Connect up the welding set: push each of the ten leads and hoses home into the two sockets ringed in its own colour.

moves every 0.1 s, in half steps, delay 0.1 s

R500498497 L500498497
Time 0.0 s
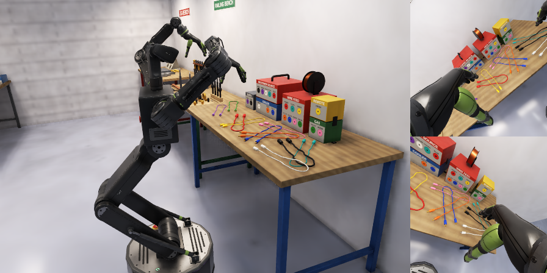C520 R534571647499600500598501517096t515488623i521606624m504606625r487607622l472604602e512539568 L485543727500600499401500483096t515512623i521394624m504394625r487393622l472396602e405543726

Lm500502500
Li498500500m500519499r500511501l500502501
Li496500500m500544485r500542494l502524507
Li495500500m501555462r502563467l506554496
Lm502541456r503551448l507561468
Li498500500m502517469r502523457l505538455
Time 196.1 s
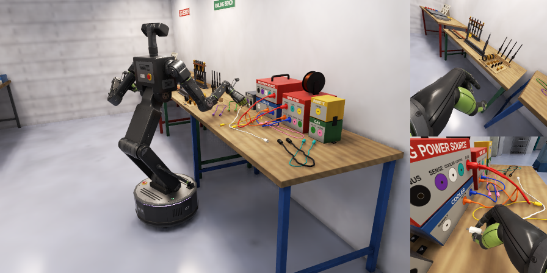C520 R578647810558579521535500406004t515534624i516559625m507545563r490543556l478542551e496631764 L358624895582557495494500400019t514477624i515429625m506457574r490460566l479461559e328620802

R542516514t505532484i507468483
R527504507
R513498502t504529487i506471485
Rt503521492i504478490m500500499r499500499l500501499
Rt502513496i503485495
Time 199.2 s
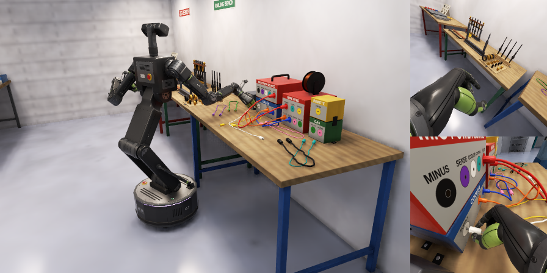C520 R594651815560577521533500405004t516533624i516559625m507545563r489543555l478543550e504623775 L358624895582557495494500400019t514477624i515429625m506457574r490460566l479461559e328620802

hold
R503500502
R505500504
R506498505t502516495i503484494l500499501
R511498506t503520493i504480492
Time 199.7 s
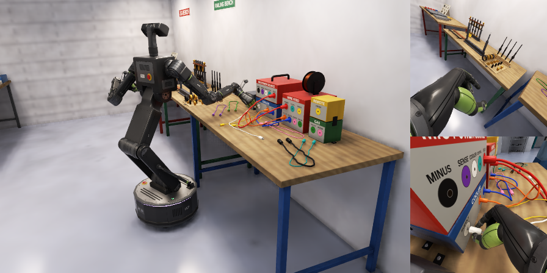C520 R595651815560578521532500405004t515534624i516560625m507545563r489543555l478543550e504622776 L358624895582557495494500400019t514477624i515429625m506457574r490460566l479461559e328620802

R512500507t504523491i505477490
R511500508t504526489i504473487l501500500
Rt506529487i506470485
Rt507531485i507468482
hold
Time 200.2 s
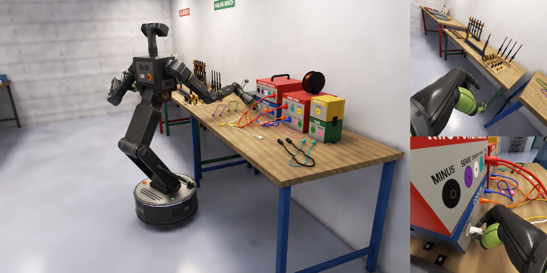C520 R596650815560578520532500405003t514535623i516560625m507545563r489543555l478542551e505621778 L358624894582557495494500400019t514477624i515429625m506457574r490460566l479461559e328620802

hold
R504500505i507467483
R501498506
R502498507
R505498506
R508498509
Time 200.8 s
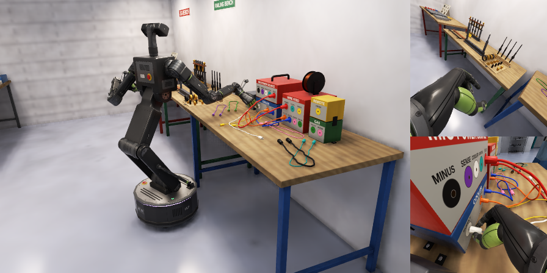C520 R596650816560578520532500405003t515536623i516560625m507545563r489543555l478542551e505621778 L358624894582557495494500400019t514477624i515429625m506457574r490460566l479461559e328620802

R513498512
R517500515
R517500515
hold
hold
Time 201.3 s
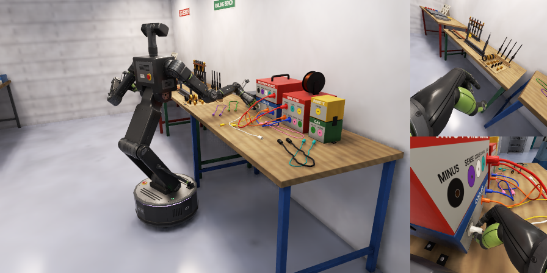C520 R597651816559578520531500405002t514536623i515561625m507545563r489543555l478542551e505619779 L358624894582557495494500400019t514477624i515429625m506457574r490460566l479461559e328620802

hold
R507498508t507529486
R505498504
R502498501
R498498499t505522491i505474488
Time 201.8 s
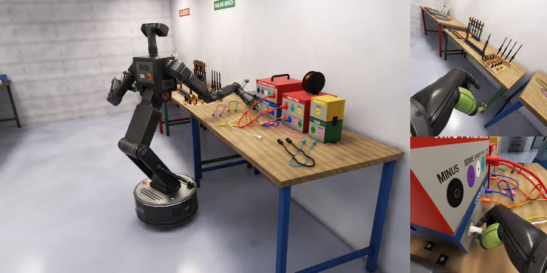C520 R597651816560578520532500405002t515536623i515561625m507545563r489543555l478542551e505620779 L358624894582557495494500400019t514477624i515429625m506457574r490460566l479461559e328620802

Rt501508497i501491497
Rt499499500i500501500
Rt499497500i499503500
Rt500496500i500504500
Rt500490501i500508500m500498503r500498504l501498504
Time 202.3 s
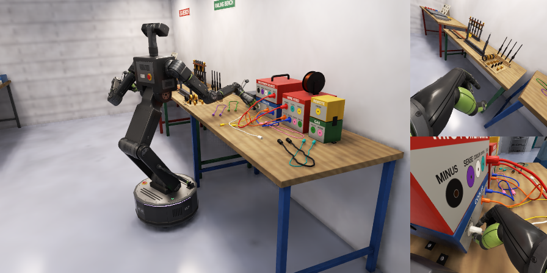C520 R597650816560577521532500405006t515534623i515563625m507545563r489543555l478542551e505621778 L358624895582557495494500400019t514477624i515429625m506457574r490460566l479461559e328620802

Ri500508500m500499503r500499503l500499503
Ri500504500m499499508r501498506l501498506
Rm499499507r500499503l500499503
Rm500500506r500500502l500500503
R500498497r500500502l501500502
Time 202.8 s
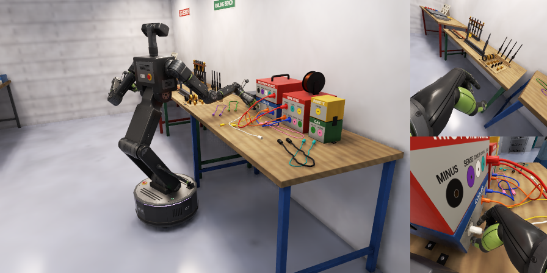C520 R597650816560577521533501405018t515524624i515571625m506543570r490541561l478539556e505621778 L358624895582557495494500400019t514477624i515429625m506457574r490460566l479461559e328620802

R489490494m500500502l501500502
R477476491m500500502r500500502
R456454482r500500502l500500502e489520467
R439436472500498500500r500500502e486526452
R431434452501486498500e480534423
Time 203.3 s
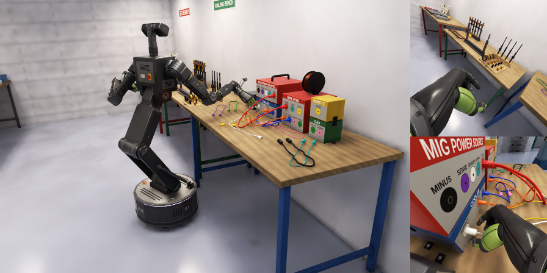C520 R591645814560577521533500405019t515524624i515571625m506543574r490541564l478539559e503623774 L358624895582557495494500400019t514477624i515429625m506457574r490460566l479461559e328620802

R434442431501472498500r500499501e474534391
R444458414502458497500r500499501e467526356
R456472405504448495500e460510331
R462478403505442494500e450488319
R463478405505440494500e434468324
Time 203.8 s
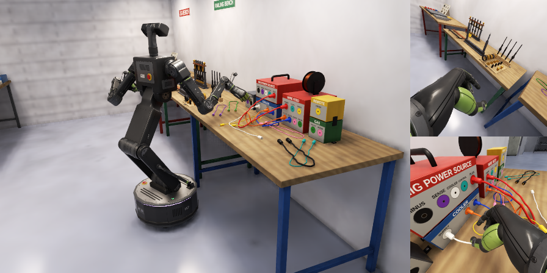C520 R575632797553575539559501419019t515523624i515571625m507543574r490540566l478539560e495630742 L358624895582557495494500400019t514477624i515429625m506457574r490460566l479461559e328620802

R459478410504442495500e413468351
R455478410505444496500e403458371
R451474409505446496500e402438378
R449470415505446496500e409420391
R448468432506448499500e425416413
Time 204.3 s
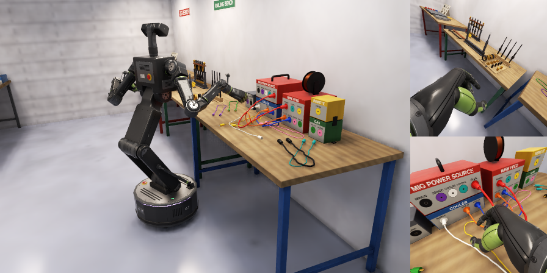C520 R561626773527571565593500462019t515523624i515571625m507543574r490540566l478539560e473619701 L358624894582557495494500400019t514477624i515429625m506457574r490460566l479461559e328620802

R449466448507450500500e440442446
R440468470508456499500e445476477
R428476489510466500500e438516504
R414492479510480500500e410532521
R405508447510492500500e379542540
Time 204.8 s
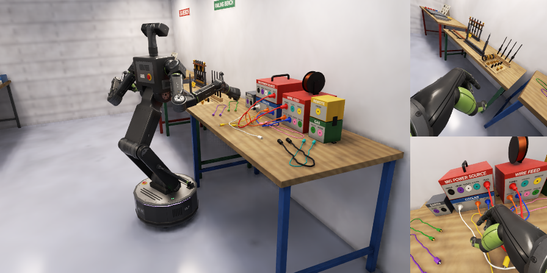C520 R544618761498566575600499503019t515523624i515571625m507543574r490540566l478539560e456608689 L358624894582557495494500400019t514477624i515429625m506457574r490460566l479461559e328620802

R401518429509498502500e368536551
R403520426510500503500e376516550
R417520434508500503500
R433518446506500502500
R454514461506500502500
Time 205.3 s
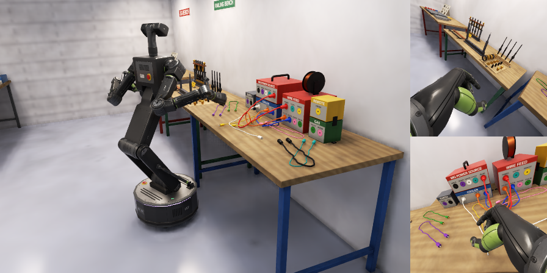C520 R520621743497560580600499505019t515523624i515571625m507543574r490540566l478539560e424614700 L358624894582557495494500400019t514477624i515429625m506457574r490460566l479461559e328620802

R472508477
R486504489
hold
hold
hold
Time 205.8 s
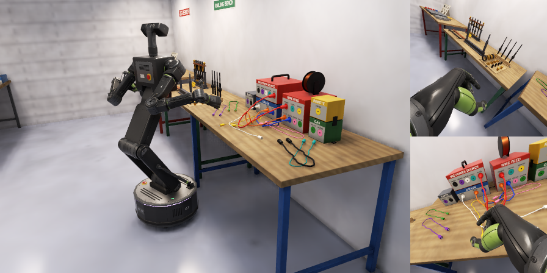C520 R512623737497557582600499505019t515524624i515571625m507543574r490540566l478539560e417613704 L358624894582557495494500400019t514477624i515429625m506457574r490460566l479461559e327620802

hold
hold
R503500502
hold
R503500502
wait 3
B500498499
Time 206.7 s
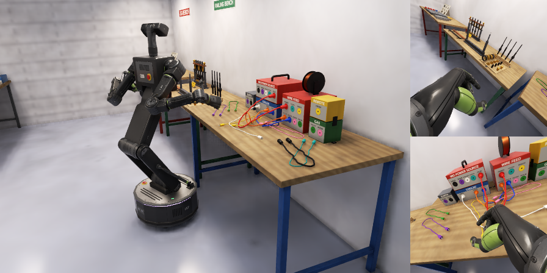C520 R513623737496557582600499505019t515524624i515571625m507543574r490540566l478539560e417613704 L358624894582557495494500400019t514477624i515429625m506457574r490460566l479461559e327620802

B499494498
B498487496
B497481494
B497475491
B496470489
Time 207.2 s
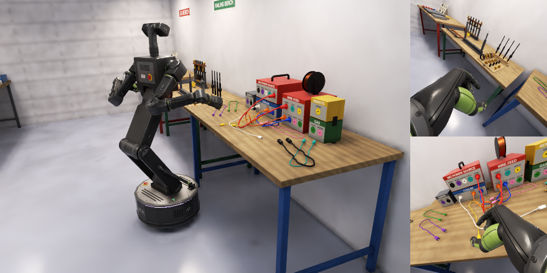C520 R515623731498558582600499503019t515524624i515571625m507543574r490540566l478539560e419613700 L363624890582557494493500400019t514477624i515429625m506457574r490460566l479461559e331620799

B495465487
B494460486
B493455484
B493451483
B492447481
